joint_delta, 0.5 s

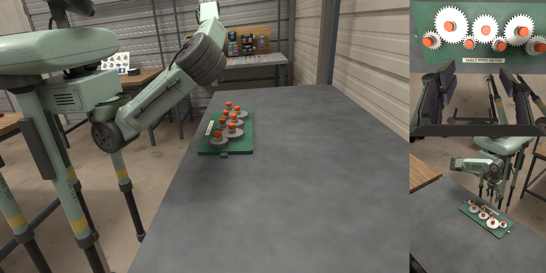R joints 16 120 -63 100 -54 107 -83, 512 286 201, 0 0 -100, 0 -100 0, 70. Torso joints 567. Base. Camera 639 -640 387, -19 89 -41, 98 16 -11

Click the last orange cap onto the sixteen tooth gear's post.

R528501530534524505521500 B500500500
